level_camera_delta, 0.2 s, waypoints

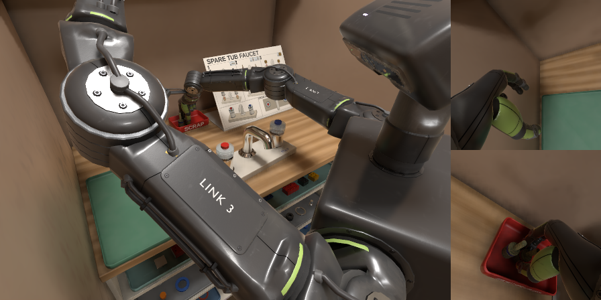R -173 479 915, 0 100 0, -45 0 89, 16, tips 14 30 124, 23 61 126, 6 62 125, -10 43 56, -22 42 51. L -261 147 523, 1 100 -1, 86 -1 -51, 68, tips 15 -5 125, 24 -89 125, 6 -89 125, -10 -40 66, -22 -39 59. Base. Camera 505, -1 57 82, 100 1 0

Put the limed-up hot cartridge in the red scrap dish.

R500502500499499499498t500499500i500501500m500501500r500500500l500500500 L500500500500500500501t500500500i500499500m500500500r500500500l500500500 B500500500
